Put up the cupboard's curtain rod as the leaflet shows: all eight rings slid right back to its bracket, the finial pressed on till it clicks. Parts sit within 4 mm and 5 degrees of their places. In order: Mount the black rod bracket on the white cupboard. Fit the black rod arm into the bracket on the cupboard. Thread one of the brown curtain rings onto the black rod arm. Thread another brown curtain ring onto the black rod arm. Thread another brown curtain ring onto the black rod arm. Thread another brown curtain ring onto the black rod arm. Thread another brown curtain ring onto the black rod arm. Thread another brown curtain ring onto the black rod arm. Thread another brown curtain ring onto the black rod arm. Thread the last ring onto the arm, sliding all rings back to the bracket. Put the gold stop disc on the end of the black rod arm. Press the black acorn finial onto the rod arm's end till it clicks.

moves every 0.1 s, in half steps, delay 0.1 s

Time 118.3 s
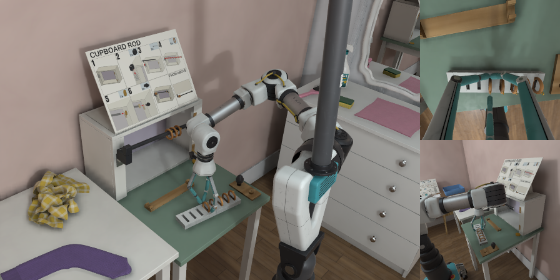C533 R510771561501600500599499513037t500493700i505504699m447530699e574669615

R503504493
hold
hold
Rt500501499i500499500
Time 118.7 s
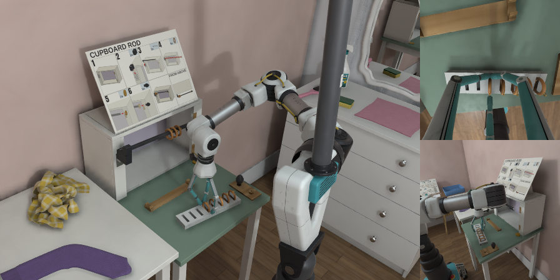C533 R510772561500600500599500513037t500493700i506504699m447530699e573670615

R501498497
Rt500502499i500498500m509495500
Rt500502500i499498501
Rm509495500
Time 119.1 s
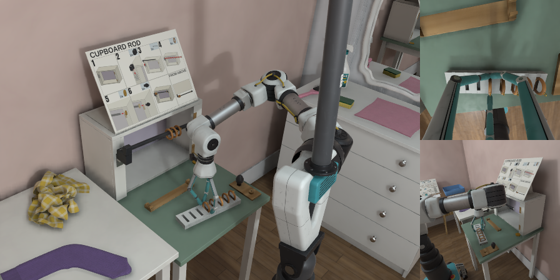C533 R510772561500600500599500513033t500494699i506503700m452527699e573670615

Rt500501501i497500500m506497500
Ri497501499m508496500
Ri497502498m509495499
Rt500500499i498504498
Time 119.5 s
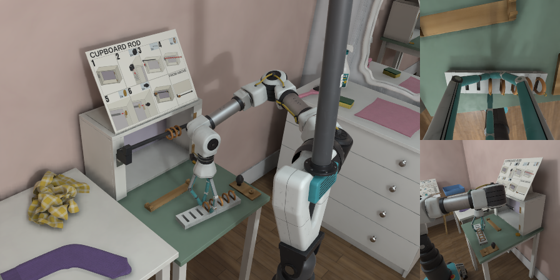C533 R511772560500600500599500513030t500494700i506503701m456526700e573670615

Ri498504498m509495499
Rt500499499i497502499
Rt500500499i497499499
hold
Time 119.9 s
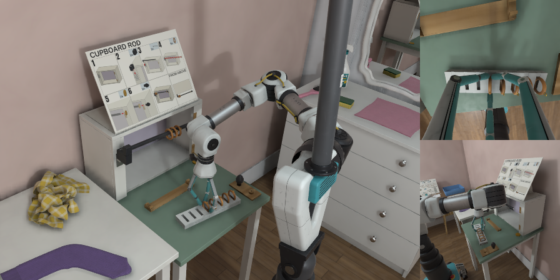C533 R511772560500600500599500513031t500492700i506507699m458524699e573670615

hold
R500480500
R500458500501500502500e510476501
R500426500505498504500e518456502
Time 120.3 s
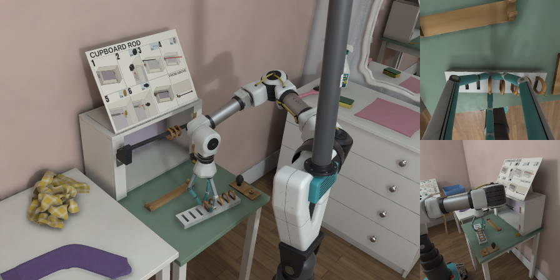C533 R510771561500600500599500513031t500491699i505507699m459524699e573670615

R503404505508498509500e530440502
R505396525511496512500t500503500i501495501m495502501
R509400552512494514500t500502501i502497501
R513414583513494513500t500501501
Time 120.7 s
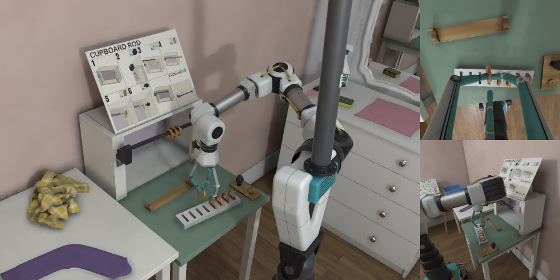C533 R510757563495600504599504514026t500493699i505504699m462522699e577661615

R514424604513494513500m499501500
R515430615513494513500
R517432621513494513500t500500499
R517434621514496514500
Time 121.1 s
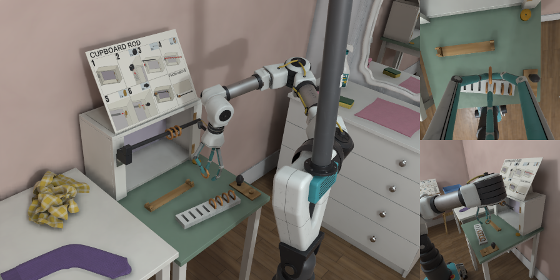C533 R512745580488599510598510518028t500493700i506504700m459523700e592657618

R517434621514496514500e606496503
R517434621514496514500
R515434623514494514500
R515434623516494513500
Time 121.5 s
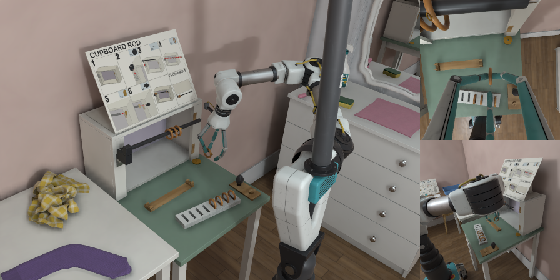C533 R514735600479596517596517521028t500493699i506503700m459523699e609656619

R515434623516494513500
R514434621516496513500
R510438616516496513500e562510492
R496446602516496513500e542504494
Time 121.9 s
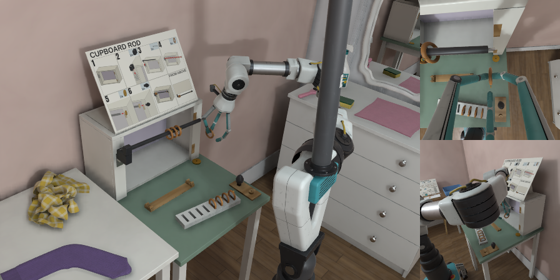C533 R515725620472593523594522526028t500493699i506503700m459523699e622658619

R479454587516496513500
R458464567516494513500
R444472550513494513500
R455482530511496509500
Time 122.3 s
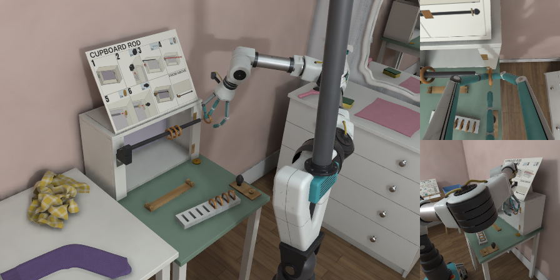C533 R511718634465589529592526530028t500493699i506503700m459523699e626658618

R473488513
hold
hold
hold
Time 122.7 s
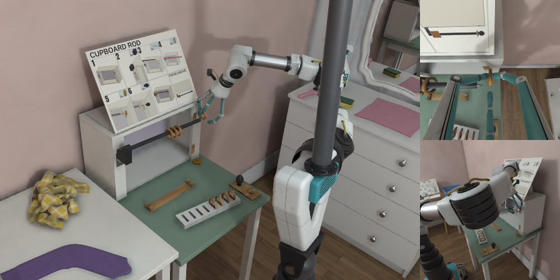C533 R507716638461587532590528533028t500493699i506503700m459523699e623657618

hold
hold
hold
hold
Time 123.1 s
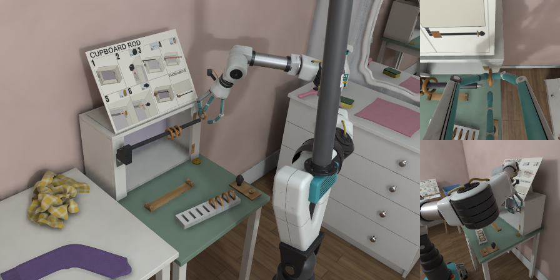C533 R506716638461586532590528533028t500493699i506503700m459523699e623657618

hold
hold
R504498488502500499500
R507496478
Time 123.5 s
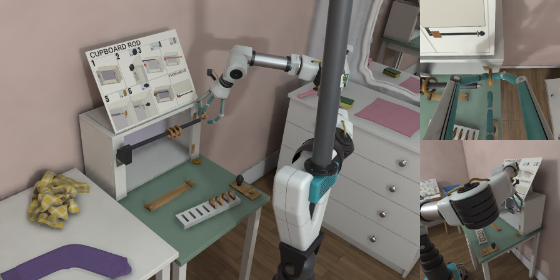C533 R507716638461586532590528533028t500493699i506503700m459523699e623657618

R510496472503500498500
R510494469502500496500
R505496468502500496500
R500496468502500496500
